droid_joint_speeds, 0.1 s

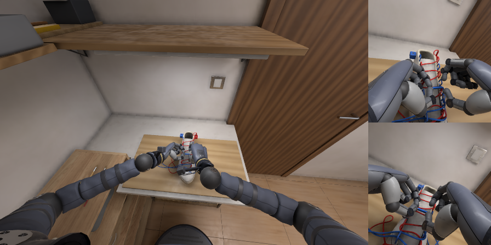R joints 29 29 -71 118 -19 -66 83, 477 6 997, 38 31 -87, 91 3 41, 5, tips 17 32 107, 18 62 108, 7 43 74, -10 40 66, -21 39 60. L joints 22 43 -56 112 20 -28 93, 477 32 985, 5 -82 -57, -100 -8 3, 0, tips 18 -38 106, 20 -52 108, 7 -44 67, -10 -41 59, -22 -41 54. Torso joints 846. Base. Camera 132 7 1561, 71 6 -70, 8 -100 0

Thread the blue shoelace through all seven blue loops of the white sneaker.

[-0.21, 0.05, 0.12, -0.11, -0.21, 0.42, 0.39, 0.95, 0.000, 0.000, 0.000, 0.000, 0.000, 0.000, 0.000, 0.000, 0.000, 0.000, 0.000, 0.000, 0.000, 0.000, 0.000, 0.00, 0.00, 0.00, 0.00, 0.00, 0.00, 0.00, 1.00, 0.000, 0.000, 0.000, 0.000, 0.000, 0.000, 0.000, 0.000, 0.000, 0.000, 0.000, 0.000, 0.000, 0.000, 0.000, 0.000, 0.000, 0.000, 0.00]
